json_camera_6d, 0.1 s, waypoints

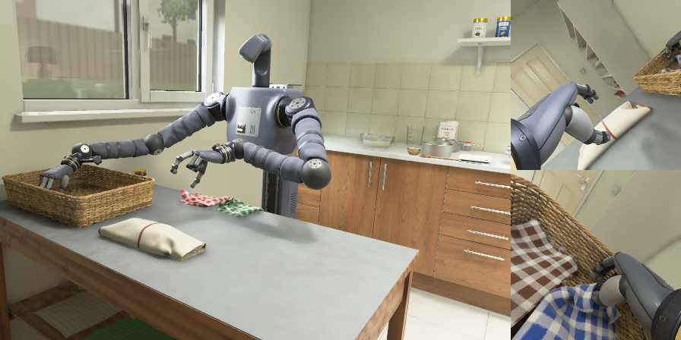R -725 106 1375, -16 98 -12, -33 -17 -93, 22, tips 15 28 125, 23 65 125, 7 65 125, -10 41 66, -21 39 60. L -232 23 1265, -54 81 -23, 58 55 59, 72, tips 15 -4 125, 24 -90 125, 6 -90 126, -10 -40 66, -22 -40 59. Base. Camera 463, 4 -98 -21
{"right": {"position": [-0.725, 0.106, 1.375], "rotation": [0.931, 0.112, -0.347, -0.326, -0.170, -0.930], "gripper": 0.022, "thumb": [0.015, 0.028, 0.125], "index": [0.023, 0.065, 0.125], "middle": [0.007, 0.065, 0.125], "ring": [-0.010, 0.041, 0.066], "little": [-0.021, 0.039, 0.060]}, "left": {"position": [-0.232, 0.023, 1.265], "rotation": [-0.606, -0.187, 0.773, 0.585, 0.554, 0.593], "gripper": 0.072, "thumb": [0.015, -0.004, 0.125], "index": [0.024, -0.090, 0.125], "middle": [0.006, -0.090, 0.126], "ring": [-0.010, -0.040, 0.066], "little": [-0.022, -0.040, 0.059]}, "base": [0.000, 0.000, 0.000]}

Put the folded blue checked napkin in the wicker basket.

{"right": {"position": [-0.717, 0.103, 1.367], "rotation": [0.931, 0.109, -0.347, -0.324, -0.188, -0.927], "gripper": 0.022, "thumb": [0.015, 0.029, 0.125], "index": [0.023, 0.065, 0.124], "middle": [0.006, 0.066, 0.125], "ring": [-0.010, 0.041, 0.066], "little": [-0.021, 0.039, 0.059]}, "left": {"position": [-0.232, 0.023, 1.264], "rotation": [-0.616, -0.191, 0.764, 0.579, 0.549, 0.603], "gripper": 0.072, "thumb": [0.015, -0.004, 0.125], "index": [0.024, -0.090, 0.125], "middle": [0.006, -0.090, 0.126], "ring": [-0.010, -0.040, 0.066], "little": [-0.021, -0.040, 0.060]}, "base": [0.000, 0.000, 0.001]}
